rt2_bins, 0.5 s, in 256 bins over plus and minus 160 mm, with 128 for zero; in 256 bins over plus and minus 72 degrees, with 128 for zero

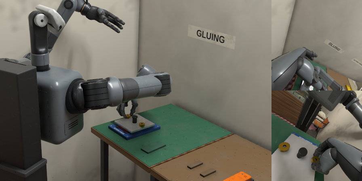R 534 -90 54, 0 -1 -100, -82 58 0, 18, tips 16 27 123, 25 62 124, 6 61 124, -13 40 63. L 580 21 476, -21 -90 -39, -95 10 29, 96, tips 17 13 122, 29 -106 123, 6 -107 125, -18 -107 121. Camera -1000 -973 866, 82 45 -36, 49 -87 3

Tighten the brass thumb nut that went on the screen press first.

0 126 129 128 129 128 85 251 130 138 121 127 124 126 128 124 125 128 129 124 128 128 128 128 128 128 0 128 128 128 128 128 128 128 128 128 128 128 128
